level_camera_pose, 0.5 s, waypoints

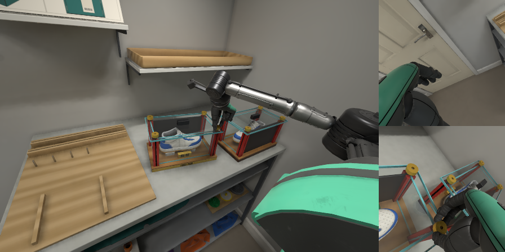R 139 320 543, -1 100 1, 56 0 83, 14, tips 14 33 123, 24 60 124, 5 64 125, -10 42 56, -22 42 51. L -575 73 -86, 0 100 0, 66 0 -75, 96, tips 15 12 123, 21 -106 124, 4 -106 125, -13 -107 122, -28 -104 102. Base. Head -42 26. Camera 494, 5 52 85, 100 -9 0
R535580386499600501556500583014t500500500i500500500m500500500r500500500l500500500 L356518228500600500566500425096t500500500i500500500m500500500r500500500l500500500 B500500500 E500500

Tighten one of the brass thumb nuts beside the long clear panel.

R535580386499600501575500566000t505529488i498490496m500486494l501499500
